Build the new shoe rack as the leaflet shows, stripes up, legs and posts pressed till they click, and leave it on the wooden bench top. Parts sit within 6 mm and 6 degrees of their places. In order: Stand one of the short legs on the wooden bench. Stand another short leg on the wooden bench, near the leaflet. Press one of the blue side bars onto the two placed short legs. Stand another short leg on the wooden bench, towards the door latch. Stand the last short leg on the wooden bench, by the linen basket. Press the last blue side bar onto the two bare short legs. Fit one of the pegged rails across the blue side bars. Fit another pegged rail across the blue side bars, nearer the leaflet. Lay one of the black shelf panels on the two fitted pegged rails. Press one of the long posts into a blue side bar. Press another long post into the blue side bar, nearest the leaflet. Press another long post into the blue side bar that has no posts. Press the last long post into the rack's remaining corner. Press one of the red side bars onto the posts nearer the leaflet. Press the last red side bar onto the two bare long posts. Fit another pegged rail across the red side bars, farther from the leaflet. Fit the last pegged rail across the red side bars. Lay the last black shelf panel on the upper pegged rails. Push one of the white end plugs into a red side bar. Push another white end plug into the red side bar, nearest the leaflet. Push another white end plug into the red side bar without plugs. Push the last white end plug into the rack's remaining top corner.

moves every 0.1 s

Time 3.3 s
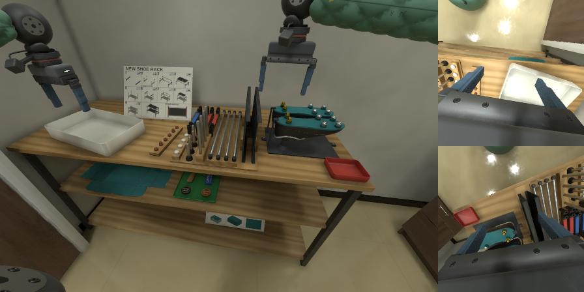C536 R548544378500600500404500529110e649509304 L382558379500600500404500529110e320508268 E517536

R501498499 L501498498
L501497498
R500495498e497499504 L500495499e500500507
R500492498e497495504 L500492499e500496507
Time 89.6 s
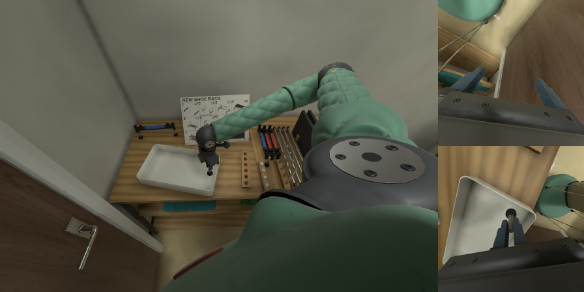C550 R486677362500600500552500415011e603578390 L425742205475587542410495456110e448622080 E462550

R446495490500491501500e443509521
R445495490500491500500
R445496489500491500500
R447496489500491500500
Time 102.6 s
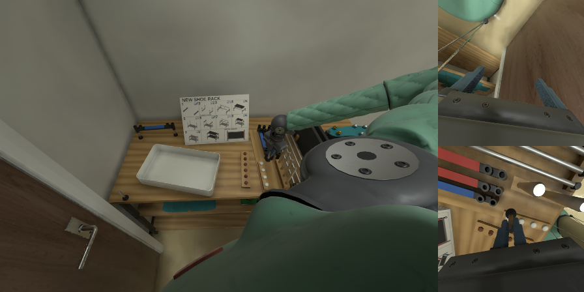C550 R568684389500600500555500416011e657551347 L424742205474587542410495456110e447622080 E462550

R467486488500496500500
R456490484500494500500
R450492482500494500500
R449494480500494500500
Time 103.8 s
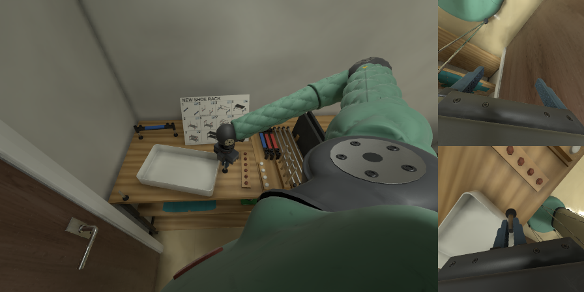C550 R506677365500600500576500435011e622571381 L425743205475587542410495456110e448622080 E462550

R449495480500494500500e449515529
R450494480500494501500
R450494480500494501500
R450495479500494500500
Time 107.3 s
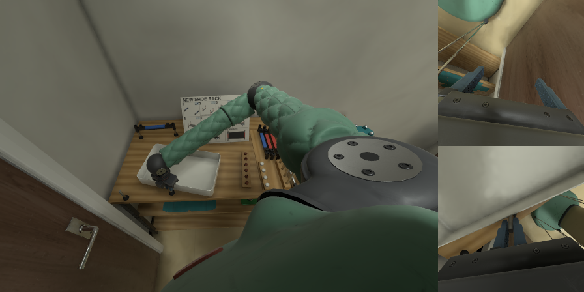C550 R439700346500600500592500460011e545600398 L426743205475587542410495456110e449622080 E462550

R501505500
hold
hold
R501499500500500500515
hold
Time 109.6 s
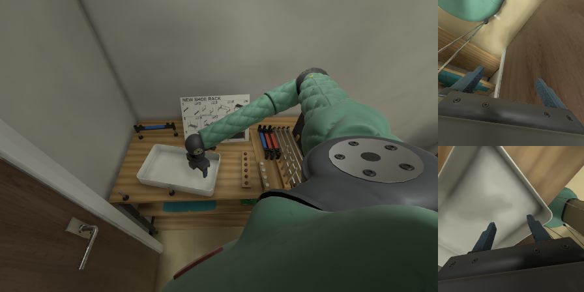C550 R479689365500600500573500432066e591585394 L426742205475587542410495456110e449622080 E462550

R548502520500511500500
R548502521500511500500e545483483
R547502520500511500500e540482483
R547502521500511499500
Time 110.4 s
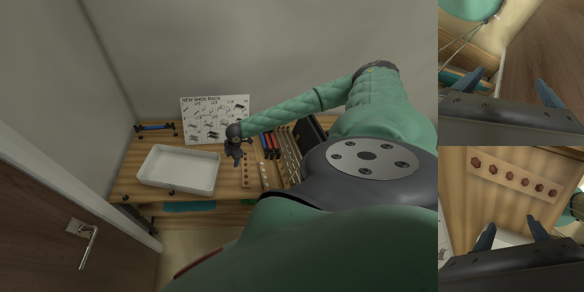C550 R521692384500600500545500411066e628571376 L425742205475587542410495456110e448622080 E462550

R548502520500511500500
R547502520500511500500
R546501520500511500500
R548501521500511499500
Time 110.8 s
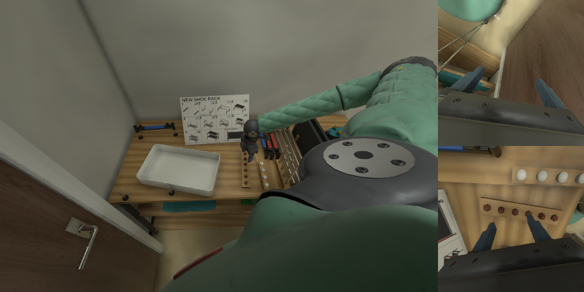C550 R542693393499600500529500404066e640564367 L425742205475587542410495456110e447622080 E462550

R547501520500511500500
R546501519500511500500
R546501519501511500500
R541501517501510500500
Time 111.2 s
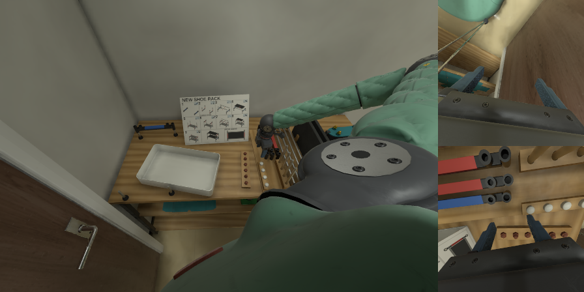C550 R563695402499600500513500401066e648558359 L425742205475587542410495456110e447622080 E462550

R531500513500507500500
R518499508500504499500
R509499503500503499500
R503499500
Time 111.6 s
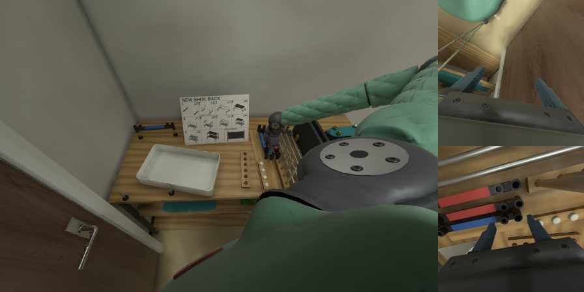C550 R572695407500600500505500400066e650555356 L424742205475587542410495456110e447622080 E462550

hold
hold
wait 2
R498498498
hold
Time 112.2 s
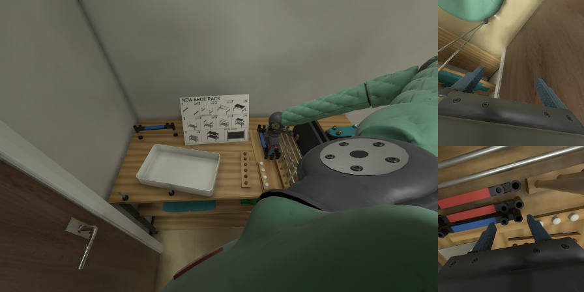C550 R572695407500600500504500400066e650556356 L425742205475587542410495456110e447622080 E462550

hold
hold
hold
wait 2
R500507499
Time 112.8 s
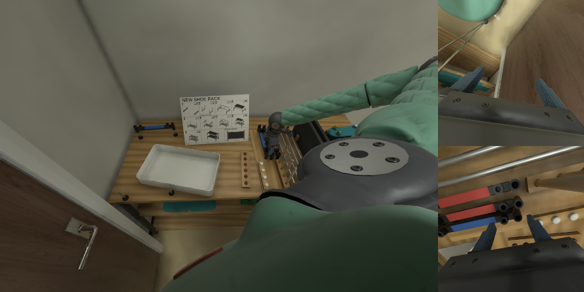C550 R572695407500600500504500400066e650556356 L425742205475587542410495456110e447622080 E462550

R499515499
R499516499
R499512500
R500506500
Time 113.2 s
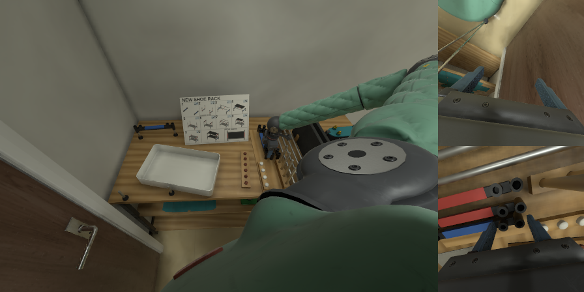C550 R572702407500600500504500400066e647558359 L425742205475587542410495456110e447622080 E462550

hold
hold
hold
hold
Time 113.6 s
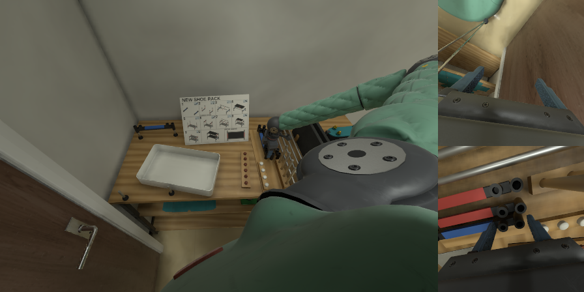C550 R572702407500600500504500400066e647559359 L425742205475587542410495456110e447622080 E462550

R500499499500500500474
hold
hold
R499498498
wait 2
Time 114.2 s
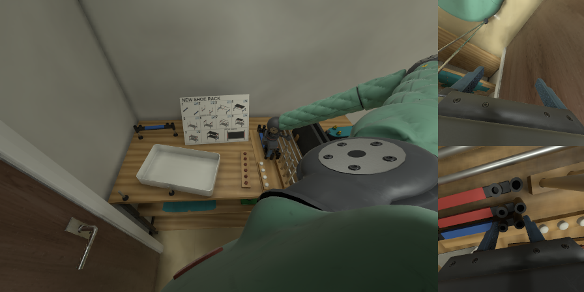C550 R572703407500600500504500400052e647559359 L425742205475587542410495456110e447622080 E462550

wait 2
R499497499
R497496499
R495496499
R495498499
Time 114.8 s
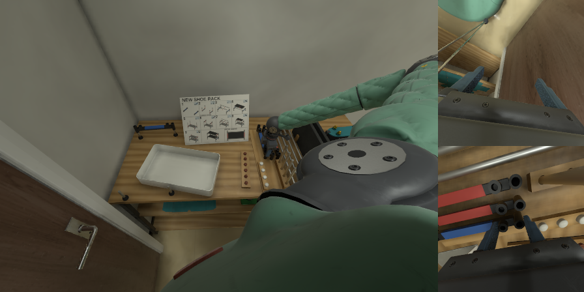C550 R571702407500600500504500400052e647559359 L425742205475587542410495456110e447622080 E462550

R495499499
hold
R499500499501500500500
hold
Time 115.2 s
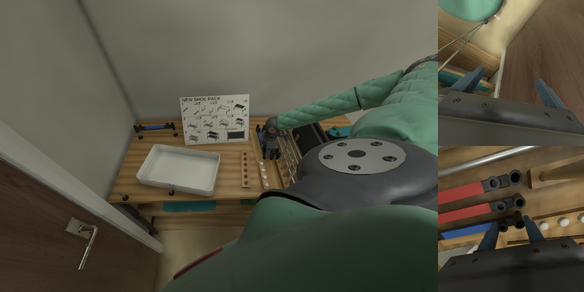C550 R570703407500600500504500400052e646560360 L425742205475587542410495456110e447622080 E462550

hold
hold
R500498499500500500512
hold
hold
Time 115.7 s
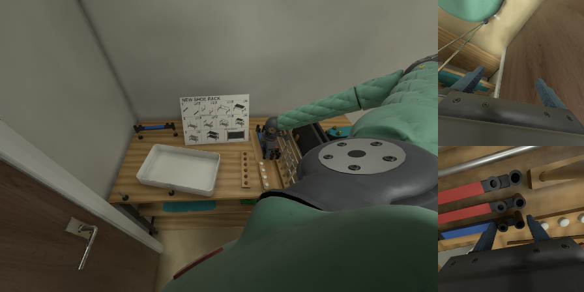C550 R570702407500600500504500400064e646560360 L425742205475587542410495456110e447622080 E462550

hold
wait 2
R500489498
R500479499
R500476500500502500500
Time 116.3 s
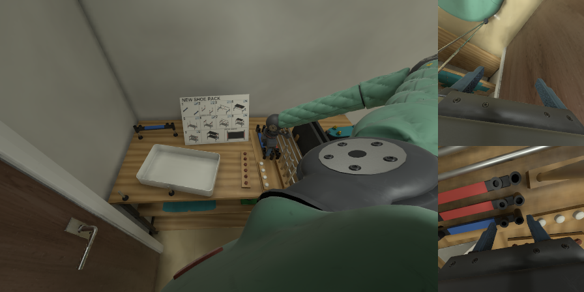C550 R570697407500600500504500400064e648558358 L425742205475587542410495456110e447622080 E462550

R500479500500504500464
R499486503500508500500
R499494506500512500500
R499499508500515500500
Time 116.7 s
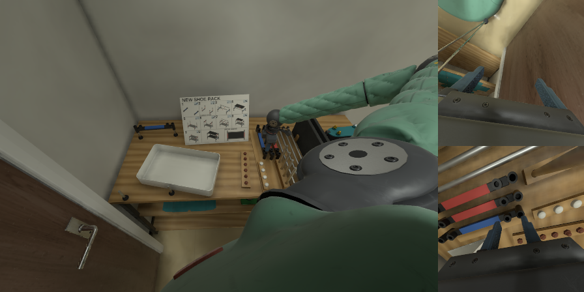C550 R570693409500600500489500401032e649556357 L425742205475587542410495456110e447622080 E462550

R499500509500517500500
R499500509500518500500
R499500509501519500500
R500500509501519500500
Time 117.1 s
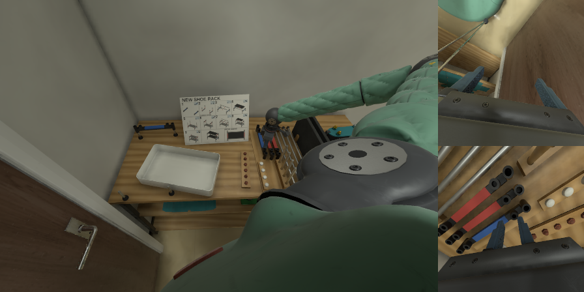C550 R569694413500600500462500407028e648557358 L425742205475587542410495456110e447622080 E462550

R500500509500518500500
R499500509500518500500
R499500509500518500500
R500500509500518500500
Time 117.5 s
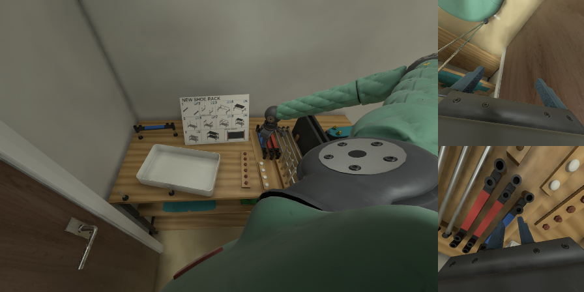C550 R569694418500600500438500421028e646558360 L425742205475587542410495456110e447622080 E462550

R500500509500518500500
R499500509500518500500
R499499508501517500500
R500499509501518500500
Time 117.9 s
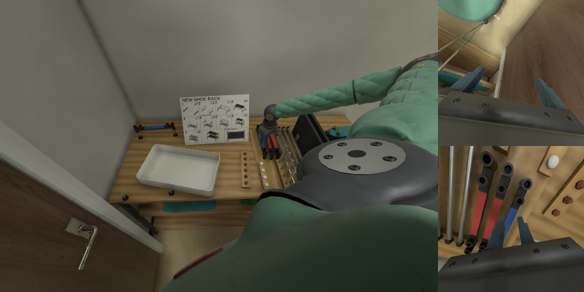C550 R569695422500600500419500441028e645560361 L425742205475587542410495456110e447622080 E462550

R500500509500518500500
R499500508500518500500
R499500509500518500500e495501506
R499500509500518500500e495500507
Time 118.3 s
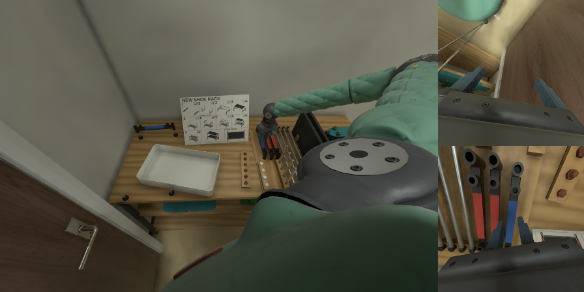C550 R569697427500600500406500466028e643562363 L425743205475587542410495456110e447623080 E462550

R499499509500518500500
R500499509501517500500
R500499508501516500500
R499499505500512500500
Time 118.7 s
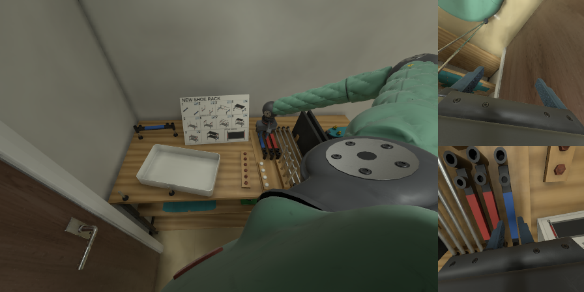C550 R569697431500600500400500490028e641562365 L425743205475587542410495456110e447622080 E462550

R499499503500508500500
hold
R500498499
R500498499500500500500
hold
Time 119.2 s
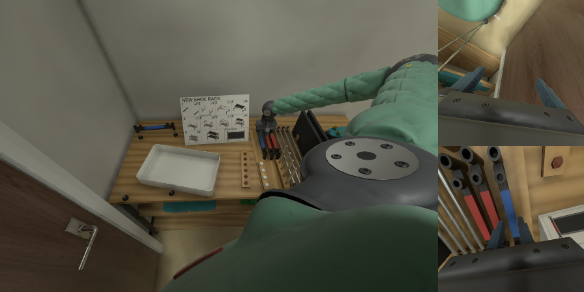C550 R569697432500600500400500496028e641562366 L425743205475587542410495456110e447622080 E462550

hold
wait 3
R500506498
R499514498
R499519499
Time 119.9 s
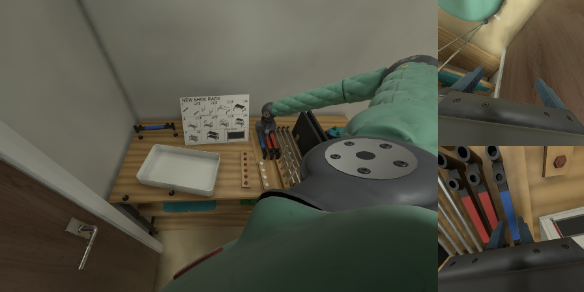C550 R568700432500600500400500495028e639564367 L425743205475587542410495456110e447622080 E462550

R500520499
R500518499
R500512499
R500505499
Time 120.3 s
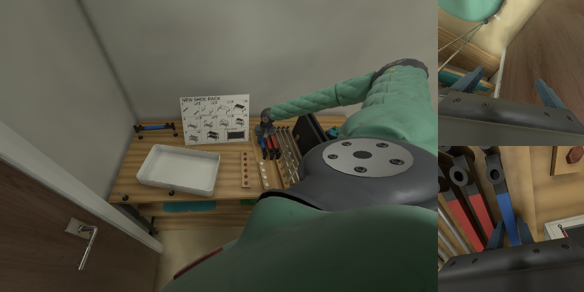C550 R569709432500600500400500495028e636567369 L425743205475587542410495456110e447622079 E462550

hold
hold
hold
R499498499500500500472
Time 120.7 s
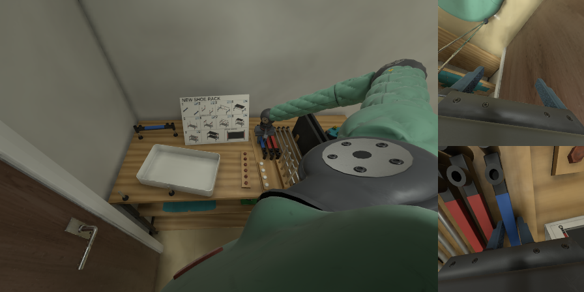C550 R569709432500600500400500495028e636567370 L425743205475587542410495456110e447622080 E462550

hold
hold
hold
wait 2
R500488498
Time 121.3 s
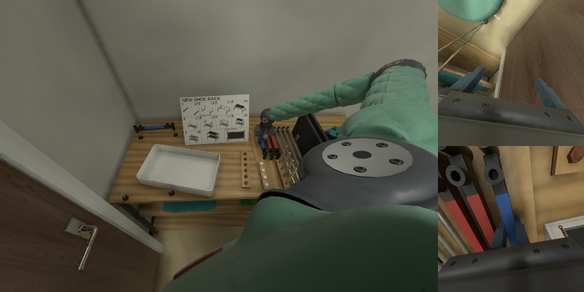C550 R568709432500600500400500495018e636567370 L425743205475587542410495456110e447622080 E462550

R500475498
R500461499
R501450499
R500446498
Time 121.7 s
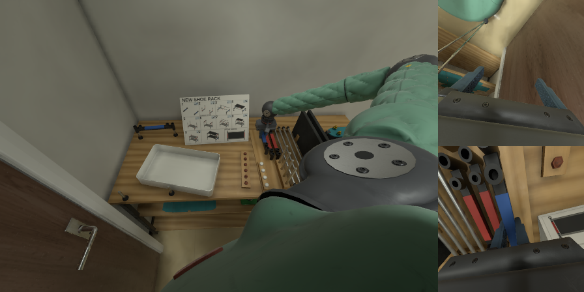C550 R569694431500600500400500495018e642561364 L425743205475587542410495456110e447622079 E462550

R500444498
R500444499
R500444500
R499443499
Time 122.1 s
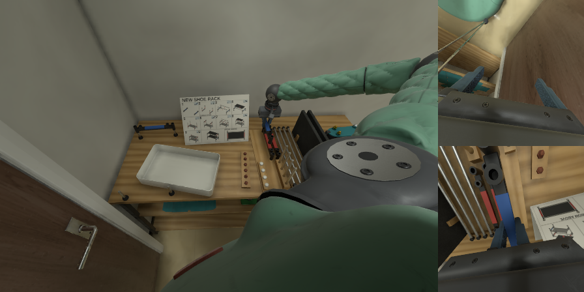C550 R569670432500600500400500495018e649554357 L425743205475587542410495456110e447622080 E462550

R497444497500499500500e514492484
R493445496500498500500e511496486
R487446493500496500500e507497492
R475454488500493500500e501498500
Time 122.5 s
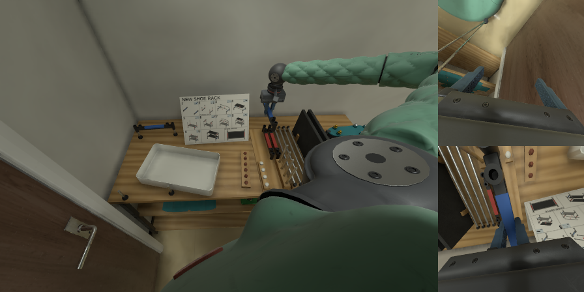C550 R565646430500600500400500492018e654551351 L424742205475587542410495456110e447622080 E462550

R464465483500490500500e495501507
R456479480500487500500
R452490479500485500500
R450499478500485500500
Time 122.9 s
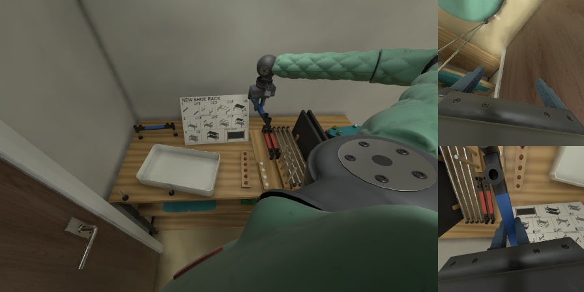C550 R547636423500600501404500473018e650553356 L425742205475587542410495456110e447622080 E462550

R450505477500486500500
R449508476500485500500
R451508477500485500500
R450508477500485500500e469508530
